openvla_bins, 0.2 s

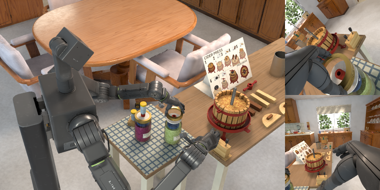R 245 166 1398, -9 -2 100, 91 -41 7, 81, tips 13 -10 103, 18 89 104, 3 90 105, -11 90 102, -24 88 86. L 168 98 1844, 3 77 64, -97 18 -17, 81, tips 11 6 104, 19 -91 103, 3 -91 104, -11 -88 102, -24 -85 87. Base. Camera 1441, 1 -78 -63

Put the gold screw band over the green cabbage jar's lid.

128 128 128 128 128 128 255 128 128 128 128 128 128 128 128 128 128 128 128 128 128 128 128 135 133 120 130 125 218 129 128 129 127 128 128 128 128 128 128 128 128 128 128 128 128 128 128
